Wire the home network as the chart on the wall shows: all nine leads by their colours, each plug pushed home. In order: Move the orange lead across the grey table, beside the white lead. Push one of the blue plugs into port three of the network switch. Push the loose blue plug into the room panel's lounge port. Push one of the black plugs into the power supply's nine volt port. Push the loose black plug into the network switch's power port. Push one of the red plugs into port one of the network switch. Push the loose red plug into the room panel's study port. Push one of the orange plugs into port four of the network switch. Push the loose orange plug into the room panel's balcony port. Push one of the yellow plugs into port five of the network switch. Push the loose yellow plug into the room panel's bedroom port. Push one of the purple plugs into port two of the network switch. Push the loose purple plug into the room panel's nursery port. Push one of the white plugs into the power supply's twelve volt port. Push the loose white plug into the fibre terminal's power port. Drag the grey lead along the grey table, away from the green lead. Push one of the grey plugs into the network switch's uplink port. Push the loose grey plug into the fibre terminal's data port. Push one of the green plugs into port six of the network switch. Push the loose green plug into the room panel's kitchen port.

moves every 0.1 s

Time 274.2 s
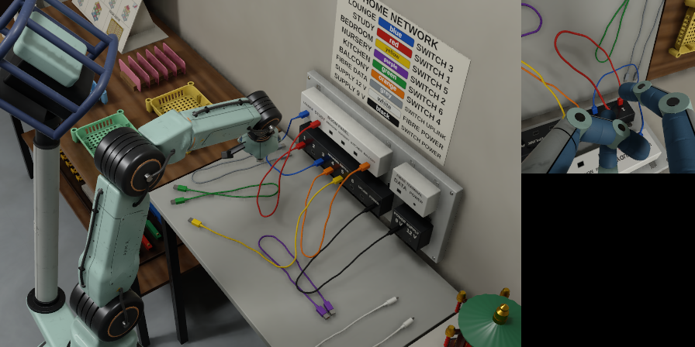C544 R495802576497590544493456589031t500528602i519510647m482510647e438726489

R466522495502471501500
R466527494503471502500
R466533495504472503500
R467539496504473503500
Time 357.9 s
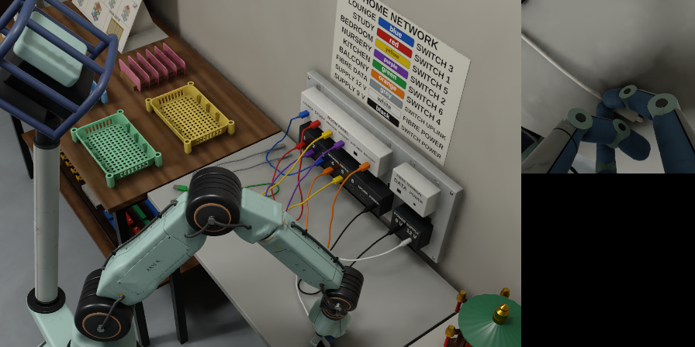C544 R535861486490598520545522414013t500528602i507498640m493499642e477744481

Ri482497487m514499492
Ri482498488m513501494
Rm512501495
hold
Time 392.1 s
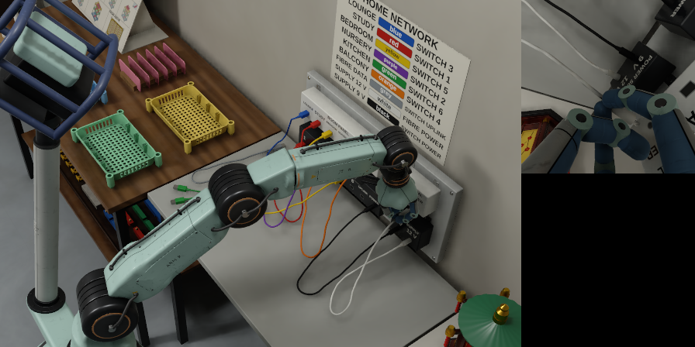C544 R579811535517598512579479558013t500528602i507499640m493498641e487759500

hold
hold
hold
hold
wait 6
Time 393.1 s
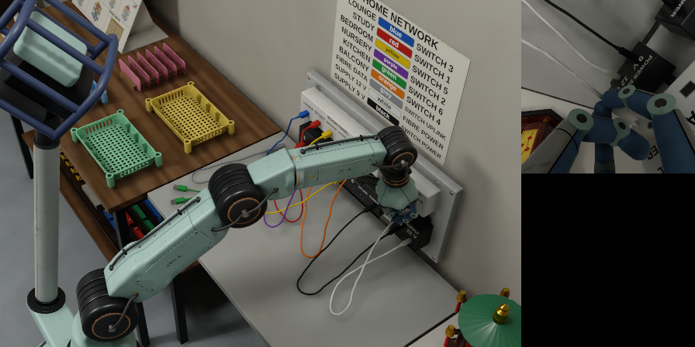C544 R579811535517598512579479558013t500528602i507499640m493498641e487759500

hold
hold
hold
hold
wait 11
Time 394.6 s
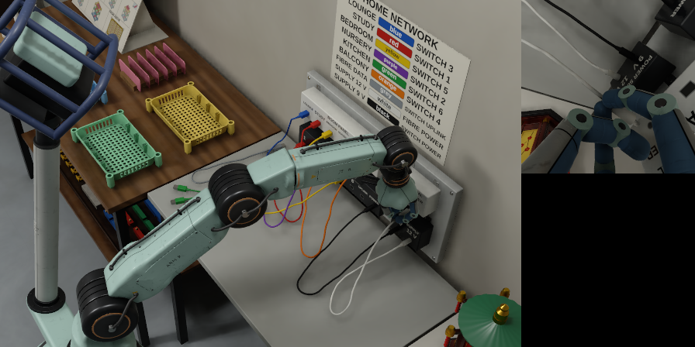C544 R579811535517598512579479558013t500528602i507499640m493498641e487759500

hold
hold
hold
hold
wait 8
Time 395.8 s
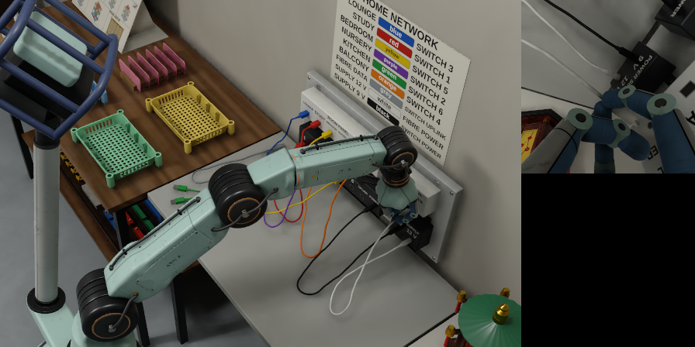C544 R579811535517598512579479558013t500528602i507499640m493498641e487759500

hold
hold
hold
hold
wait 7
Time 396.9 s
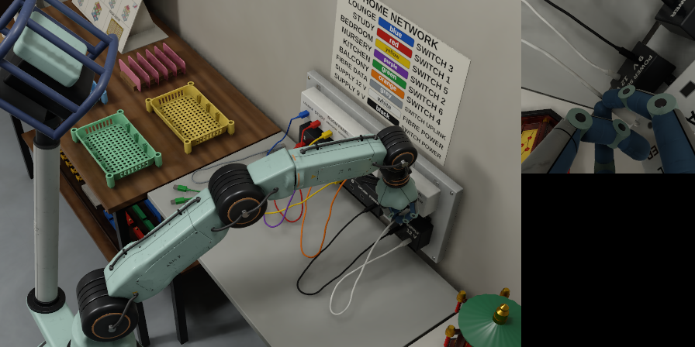C544 R579811535517598512579479558013t500528602i507499640m493498641e487759500

hold
hold
hold
hold
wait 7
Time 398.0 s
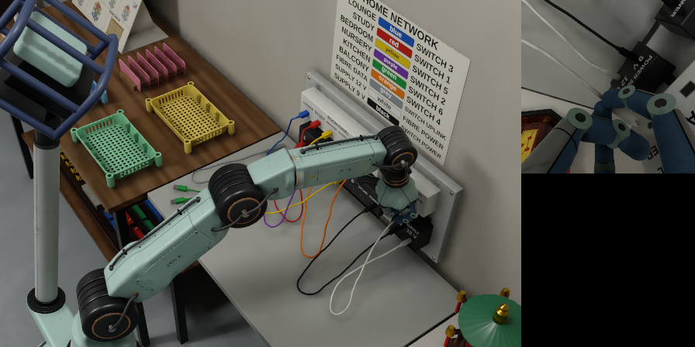C544 R579811535517598512579479558013t500528602i507499640m493498641e487759500

hold
hold
hold
hold
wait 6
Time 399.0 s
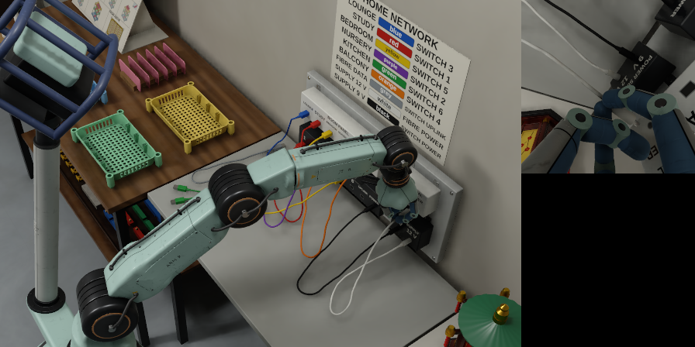C544 R579811535517598512579479558013t500528602i507499640m493498641e487759500

hold
hold
hold
hold
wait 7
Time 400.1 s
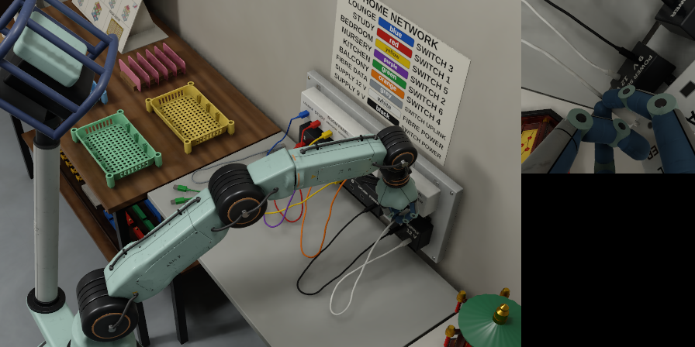C544 R579811535517598512579479558012t500528602i507499640m493498641e487759500

hold
hold
hold
hold
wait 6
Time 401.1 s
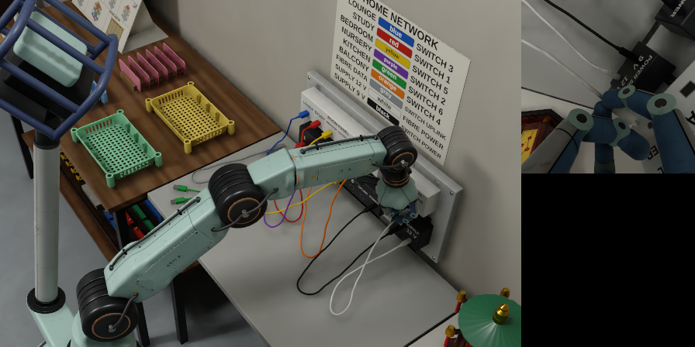C544 R579811535517598512579479558013t500528602i507499640m493498641e487759500

hold
hold
hold
hold
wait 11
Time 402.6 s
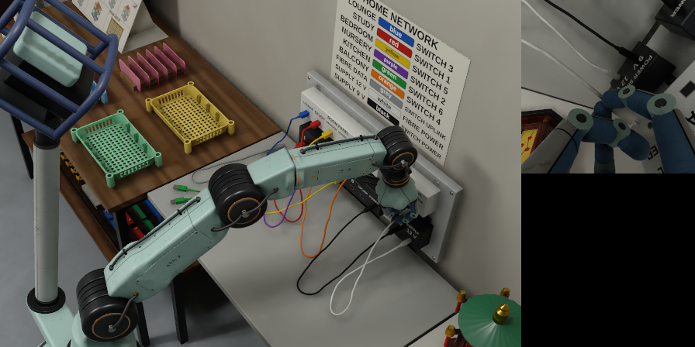C544 R579811535517598512579479558013t500528602i507499640m493498641e487759500

hold
hold
hold
hold
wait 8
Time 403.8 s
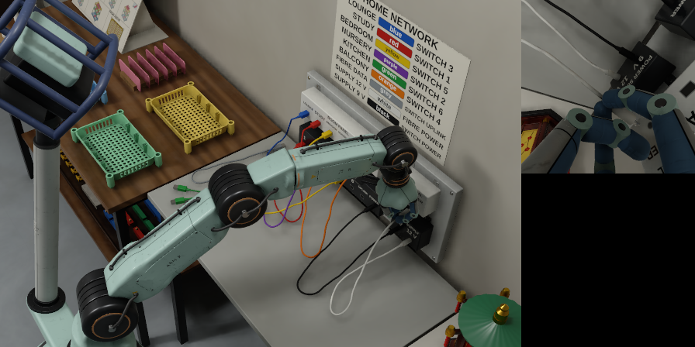C544 R579811535517598512579479558013t500528602i507499640m493498641e487759500

hold
hold
hold
hold
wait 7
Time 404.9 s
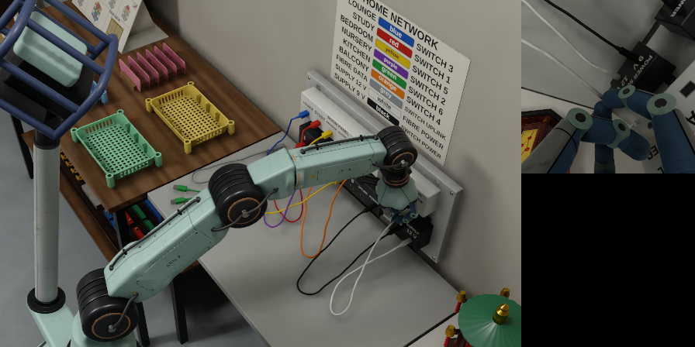C544 R579811535517598512579479558013t500528602i507499640m493498641e487759500

hold
hold
hold
hold
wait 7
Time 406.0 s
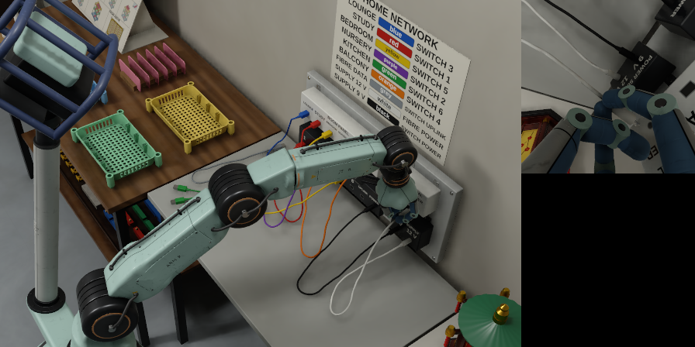C544 R579811535517598512579479558013t500528602i507499640m493498641e487759500

hold
hold
hold
hold
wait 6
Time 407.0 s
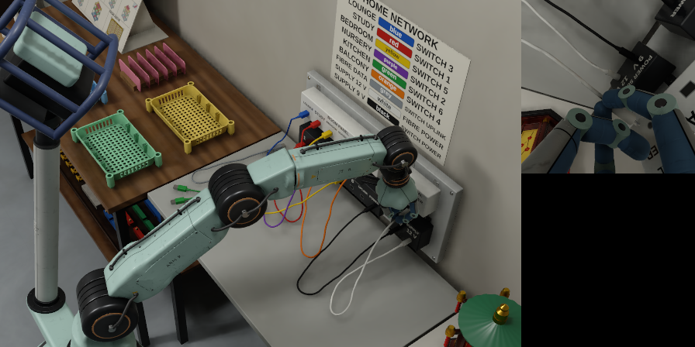C544 R579811535517598512579479558013t500528602i507499640m493498641e487759500

hold
hold
hold
hold
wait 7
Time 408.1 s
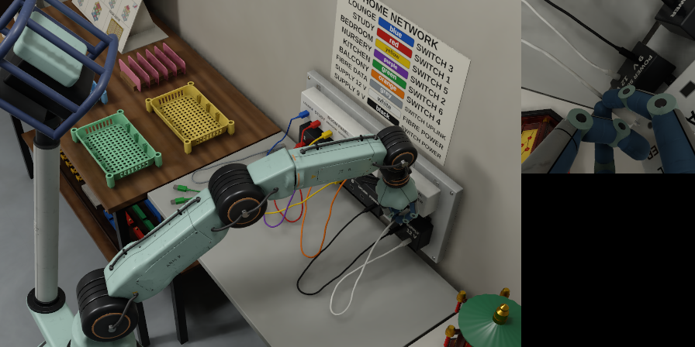C544 R579811535517598512579479558012t500528602i507499640m493498641e487759500

hold
hold
hold
hold
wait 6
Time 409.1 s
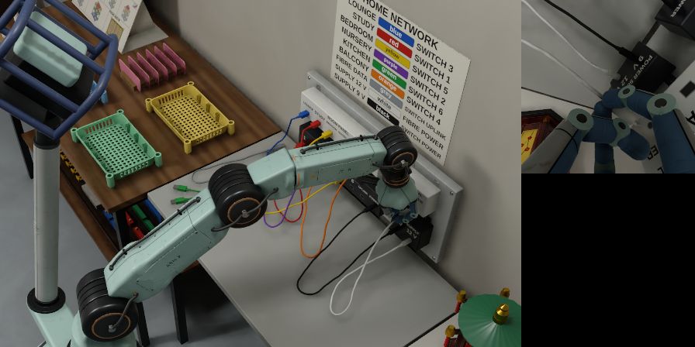C544 R579811535517598512579479558013t500528602i507499640m493498641e487759500

hold
hold
hold
hold
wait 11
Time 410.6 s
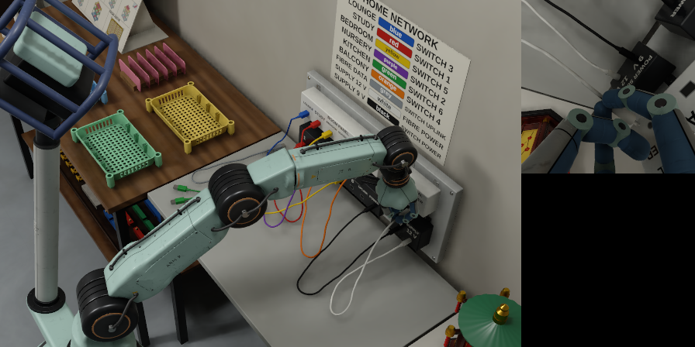C544 R579811535517598512579479558013t500528602i507499640m493498641e487759500

hold
hold
hold
hold
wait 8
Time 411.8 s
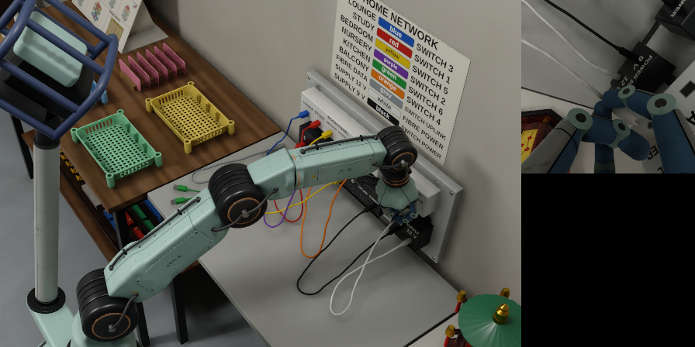C544 R579811535517598512579479558013t500528602i507499640m493498641e487759500

hold
hold
hold
hold
R500500500500499500500
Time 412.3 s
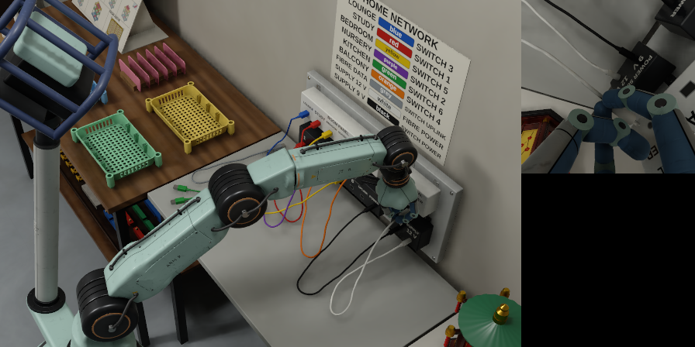C544 R579811535517598512579479558013t500528602i507499640m493498641e487759500

R502499501500496500500
R503499503500493500500
R504500504500492500500
R503499503499493500500
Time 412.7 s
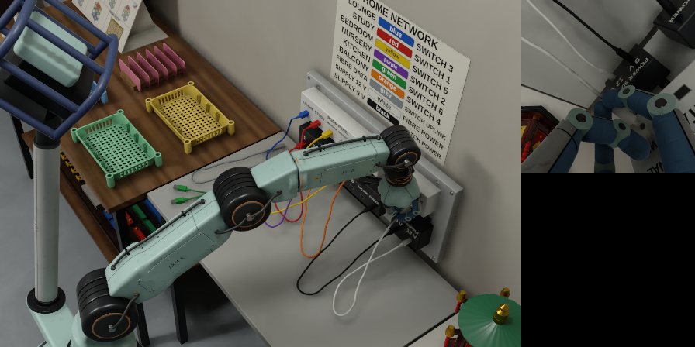C544 R580811536516598514573479565013t500528602i507499640m493498641e489762500

R504500502499496500500
R504501502
R505502502
R504501501
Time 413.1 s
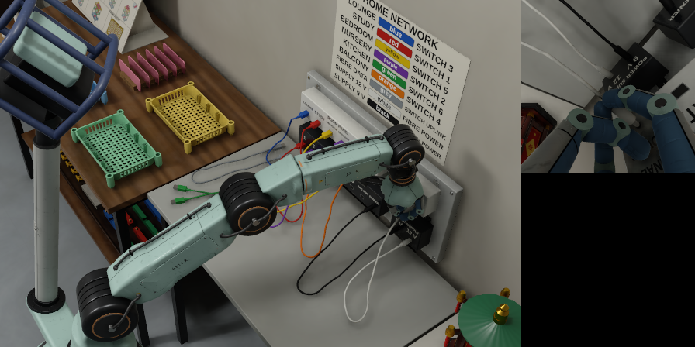C544 R582811537515598513571480567013t500528602i507499640m493498641e492766501

R503499501
R502497501
R501497501
R500501500
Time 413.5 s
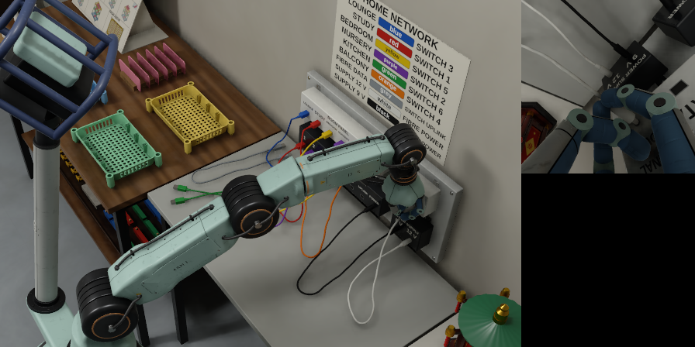C544 R582811537515598513571480567013t500528602i507497640m493496640e493768501

hold
hold
hold
hold
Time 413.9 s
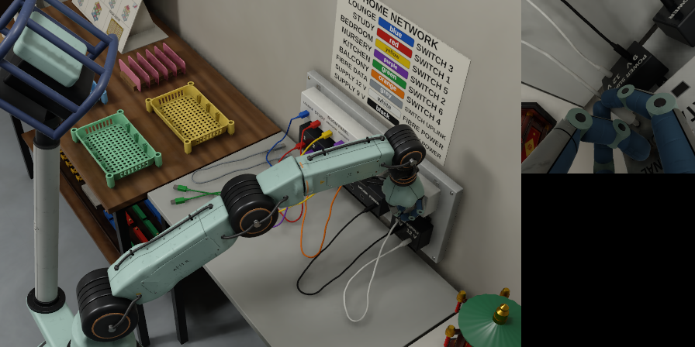C544 R582811537515598513571480567013t500528602i507497640m493496640e493768501

hold
hold
hold
hold
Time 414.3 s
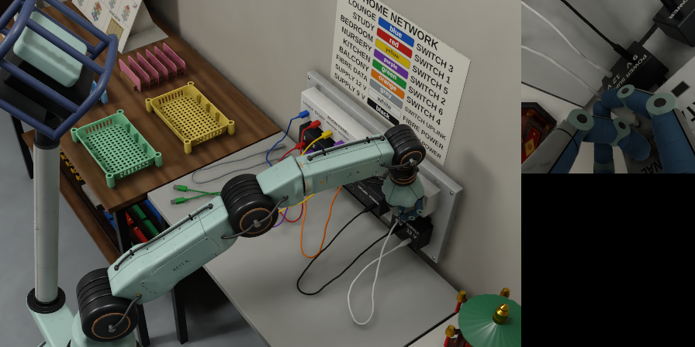C544 R582811537515598513571480567013t500528602i507497640m493496640e493768501

hold
hold
hold
hold
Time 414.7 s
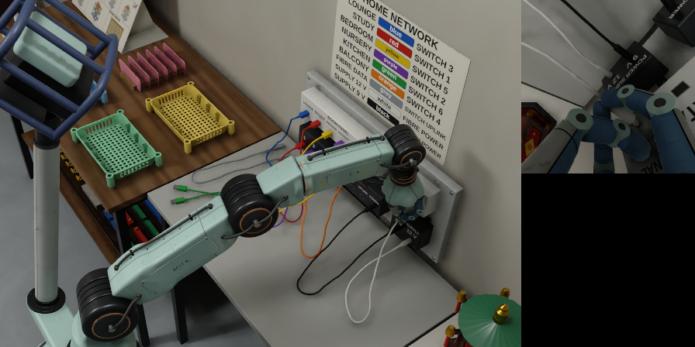C544 R582811537515598513571480567013t500528602i507497640m493496640e493768501

hold
hold
hold
hold
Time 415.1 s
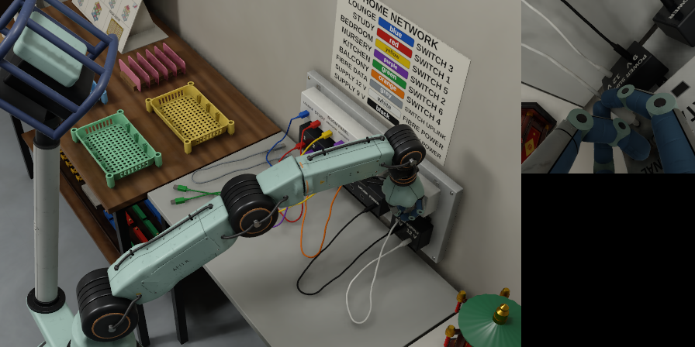C544 R582811537515598513571480567013t500528602i507497640m493496640e493768501

hold
hold
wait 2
R501498501501500500500
R501497502
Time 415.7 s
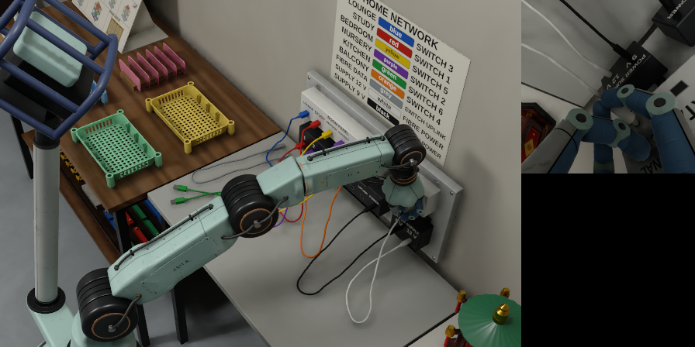C544 R582811537515598514571479567013t500528602i507497640m493496640e493768501

R501495501501500499500
R501494501502500498500
R501494501503501497500
R501495502503501497500
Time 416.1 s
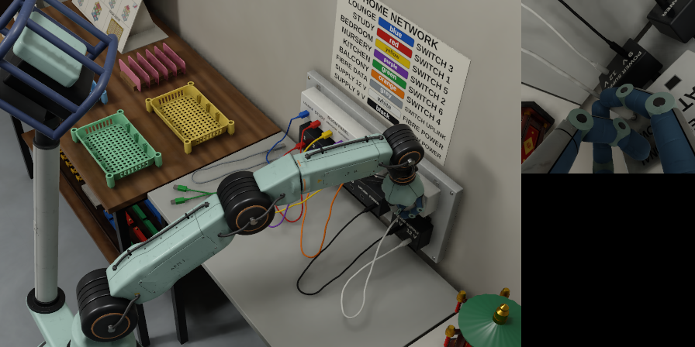C544 R582809537518597517571475566014t500528602i507496640m493495640e491765500

R501494502503501497500
R502495502504502495500
R503496502507503492500
R504498503509504490500i482501489
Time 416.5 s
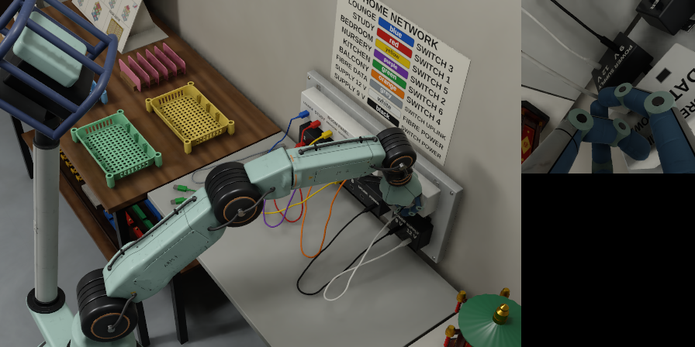C544 R583807538527593523571464561016t500528602i507493639m493493639e485756498

R504499503509505489500m512506496
R505499503510505488500i482504490m512507497
R505498504510505487500
R505498504509504488500
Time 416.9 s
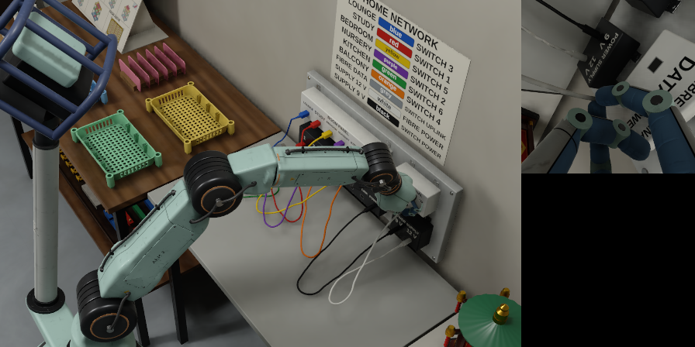C544 R584807538542585532568448552019t500528602i507491638m493491639e475746495

R506499505506503491500
R508499505504502494500
R509499506
R508499506
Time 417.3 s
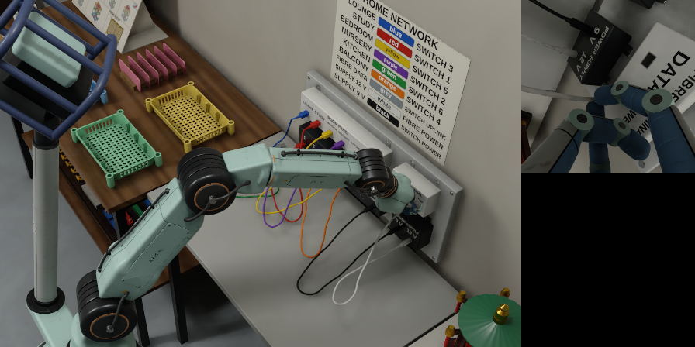C544 R585806539549580535565439546021t500528602i508489637m492489638e473743494

R509499507
R501501501500500500500
R500501500500500499500
hold
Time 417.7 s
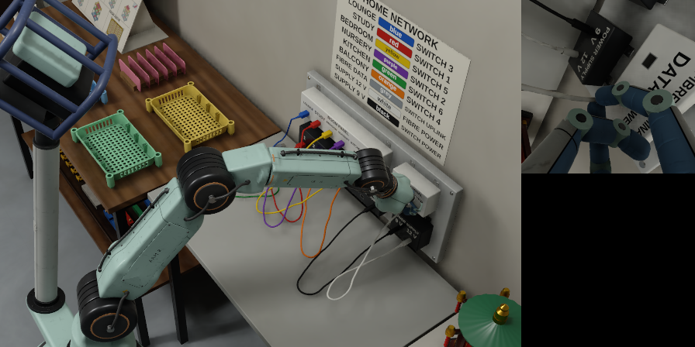C544 R585807539549580535565440547019t500528602i508491638m492491638e472743494

hold
hold
hold
hold
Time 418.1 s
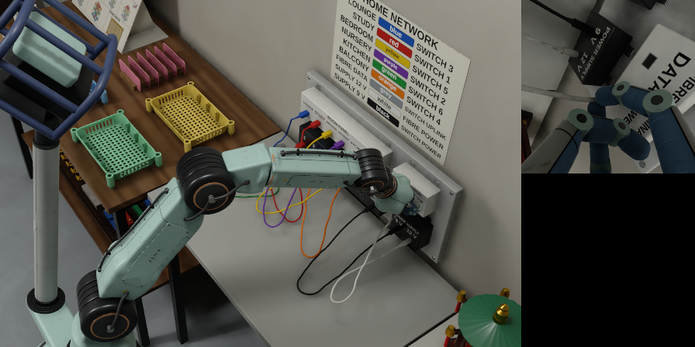C544 R585807539549580535564440547019t500528602i508491638m492491638e472743494

hold
R501500500501501499500
R498501498
R496501497501500499500
